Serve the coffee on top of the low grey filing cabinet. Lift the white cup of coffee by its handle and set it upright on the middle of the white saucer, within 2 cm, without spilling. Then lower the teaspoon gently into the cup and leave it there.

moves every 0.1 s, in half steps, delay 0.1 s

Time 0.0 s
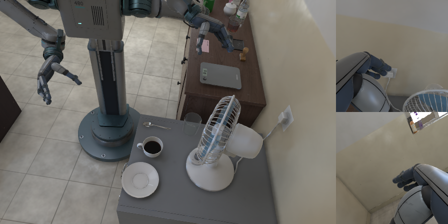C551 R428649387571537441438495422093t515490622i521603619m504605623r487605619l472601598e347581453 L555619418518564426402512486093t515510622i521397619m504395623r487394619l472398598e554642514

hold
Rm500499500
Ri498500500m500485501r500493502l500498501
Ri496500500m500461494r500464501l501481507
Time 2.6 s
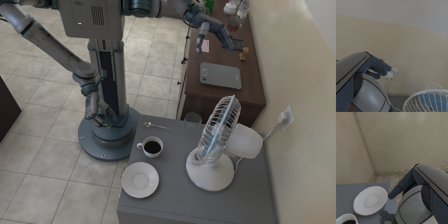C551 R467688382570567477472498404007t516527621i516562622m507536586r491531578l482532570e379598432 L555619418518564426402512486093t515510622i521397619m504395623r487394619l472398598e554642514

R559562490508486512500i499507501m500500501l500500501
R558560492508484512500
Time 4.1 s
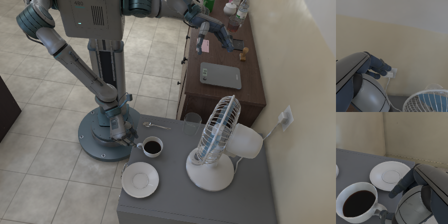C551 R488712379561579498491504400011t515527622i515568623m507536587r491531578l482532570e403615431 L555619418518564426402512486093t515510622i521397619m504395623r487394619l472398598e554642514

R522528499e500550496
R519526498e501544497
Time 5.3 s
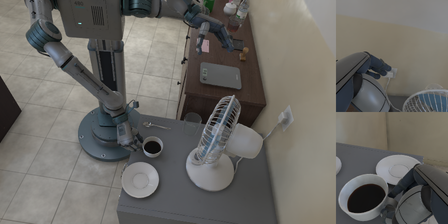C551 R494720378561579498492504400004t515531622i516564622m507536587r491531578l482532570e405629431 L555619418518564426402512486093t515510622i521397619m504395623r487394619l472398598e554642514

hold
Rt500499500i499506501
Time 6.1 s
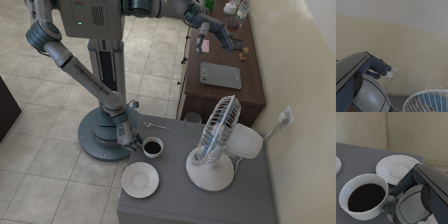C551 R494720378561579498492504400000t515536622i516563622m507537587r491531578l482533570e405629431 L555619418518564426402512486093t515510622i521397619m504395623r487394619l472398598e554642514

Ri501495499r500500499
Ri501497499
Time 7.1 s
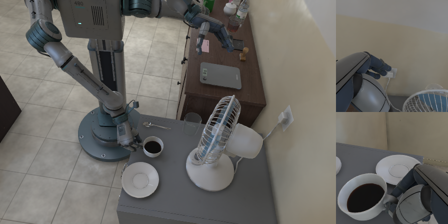C551 R494720378561579498492504400000t516545618i517552620m506536583r492530573l483531564e405629431 L555619418518564426402512486093t515510622i521397619m504395623r487394619l472398598e554642514

Rt502519492r500499496l501500496
Ri503486494m501499496r500499496
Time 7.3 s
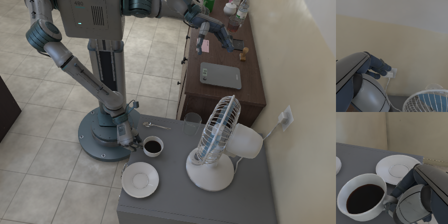C551 R494720378561579498492504400000t515545619i517551620m506536582r492529571l483530562e405629431 L555619418518564426402512486093t515510622i521397619m504395623r487394619l472398598e554642514

Rr500499496l500500498
Rr500500496l500500498
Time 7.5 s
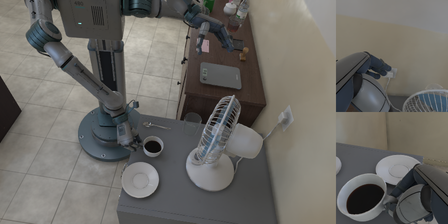C551 R494720378561579498492504400000t515545620i517552620m506536582r492529569l484530559e405629431 L555619418518564426402512486093t515510622i521397619m504395623r487394619l472398598e554642514

R500500500500500496500m500499496r500500496l500501498
R498498501500500491500
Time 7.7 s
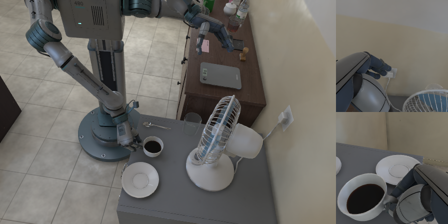C551 R494720378561579498492504400000t515545620i517552620m506537582r492528567l483530558e405629431 L555619418518564426402512486093t515510622i521397619m504395623r487394619l472398598e554642514

R498494501500502487500r500500497
R497492499500502482500m500499496
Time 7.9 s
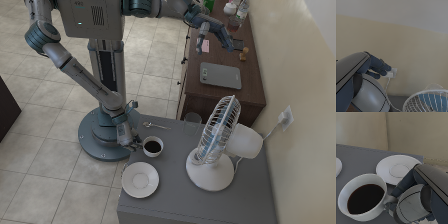C551 R494720378564577498492504400000t514545620i517552620m506537581r492528565l483531557e403630430 L555620418518564426402512486093t515510622i521397619m504395623r487394619l472398598e554642514

R496492500501502479500m500499496
R496492500501502478500t505520491i503483493r500501498
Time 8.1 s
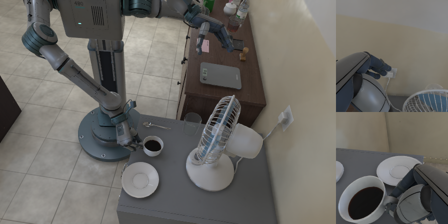C551 R494719378568573498491505400000t513545620i517553620m506537580r492528565l483531556e400632429 L555620418518564426402512486093t515510622i521397619m504395623r487394619l472398598e554642514

R497492499501502479500t506521490m501499496
R498492501500502482500i503482492
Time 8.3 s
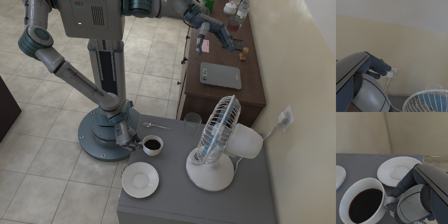C551 R494718378574567497491506401000t511545620i517553620m506537578r492528564l483531556e396635429 L555620418518564426402512486093t515510622i521397619m504395623r487394619l472398598e554642514

R498492501499502487500t507524488i504479490
Rt508527485i504474487
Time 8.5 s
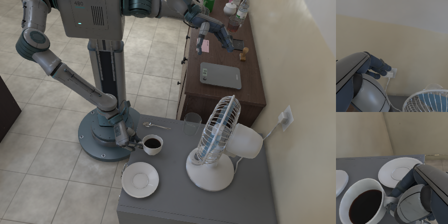C551 R494717378578562497491507401000t512546620i518553620m506537577r492529564l483531556e393638429 L555619418518564426402512486093t515510622i521397619m504395623r487394619l472398598e554642514

Rt510530482i505473485m500498498
Rt512534479i507470482
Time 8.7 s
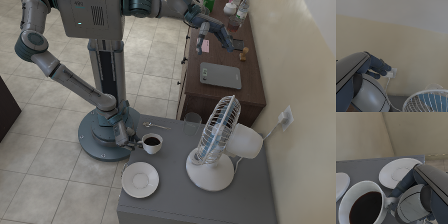C551 R494717378580561496490506401000t510546620i517551620m507537576r492529564l483531556e392639429 L555619418518564426402512486093t515510622i521397619m504395623r487394619l472398598e554642514

Rt513537474i507467478
Rt513539472i508465475
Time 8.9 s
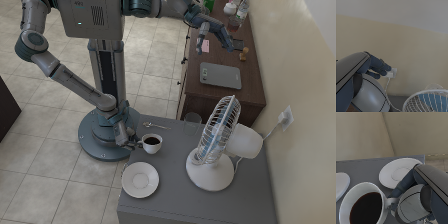C551 R494717378580561496490506401000t509547620i518551620m506537576r492529564l483531556e392639429 L555620418518564426402512486093t515510622i521397619m504395623r487394619l472398598e554642514

hold
Rt514539472i508466476
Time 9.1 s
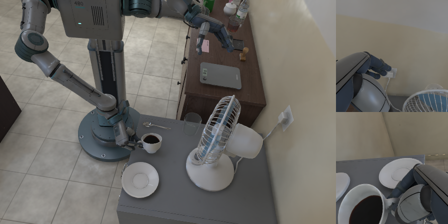C551 R494717378580561496490506401000t509547619i518549619m506537576r492529564l483531556e392639429 L555620418518564426402512486093t515510622i521397619m504395623r487394619l472398598e554642514

R500500500501500497500
hold
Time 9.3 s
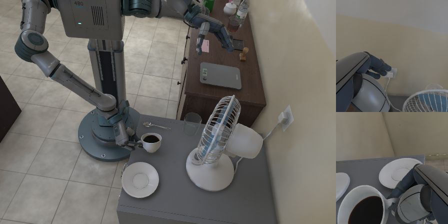C551 R494717378580561496490506401000t508547619i518549619m506537576r492529564l483531556e392639429 L555620418518564426402512486093t515510622i521397619m504395623r487394619l472398598e554642514

hold
R499498498500500500500
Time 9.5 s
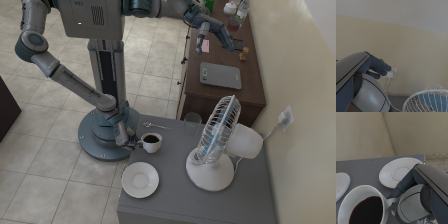C551 R494717378580560496490507401000t508547619i518549619m506537576r492529564l483531556e391640429 L555620418518564426402512486093t515510622i521397619m504395623r487394619l472398598e554642514

R500498500
hold
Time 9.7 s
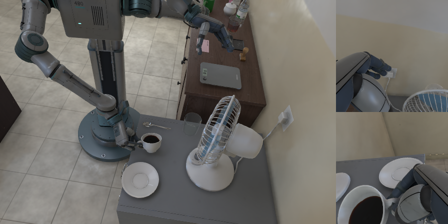C551 R494717378580560496490507401000t508547619i518549619m506537576r492529564l483531556e391640429 L555620418518564426402512486093t515510622i521397619m504395623r487394619l472398598e554642514

hold
hold
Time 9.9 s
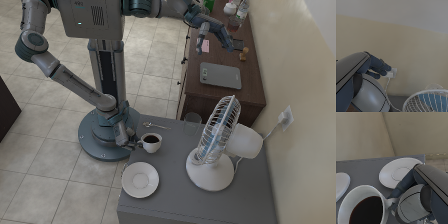C551 R494717378580560496490507401000t508547619i518549619m506537576r492529564l483531556e392640429 L555620418518564426402512486093t515510622i521397619m504395623r487394619l472398598e554642514

Ri508467477
hold
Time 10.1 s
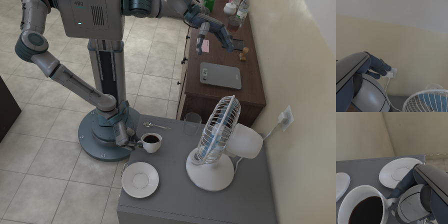C551 R494717378580560496490507401000t508547619i518549619m506537576r492529564l483531556e392640429 L555620418518564426402512486093t515510622i521397619m504395623r487394619l472398598e554642514

hold
hold
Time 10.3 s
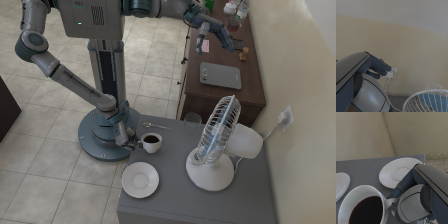C551 R494717378580560496490507401000t508547619i518549619m506537576r492529564l483531556e392640429 L555620418518564426402512486093t515510622i521397619m504395623r487394619l472398598e554642514

hold
hold
